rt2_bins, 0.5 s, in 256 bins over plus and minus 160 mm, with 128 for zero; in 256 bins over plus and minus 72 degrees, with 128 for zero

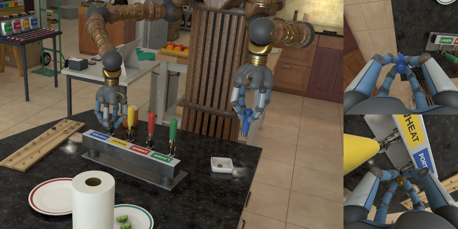R 782 -172 138, 0 0 -100, 23 -97 0, 25, tips 0 -23 178, 23 0 178, 1 22 178, -22 0 178. L 864 418 360, 0 0 -100, 71 -71 0, 22, tips 0 21 178, 20 0 179, 0 -21 178, -22 0 178. Base. Camera 2074 653 860, -85 -36 -40, -42 90 8

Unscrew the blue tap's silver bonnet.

0 128 128 127 128 128 220 241 128 128 128 128 128 128 127 129 128 128 128 128 128 128 128 128 128 128 245 128 128 128 128 128 128 128 128 128 128 128 128 128 128 128
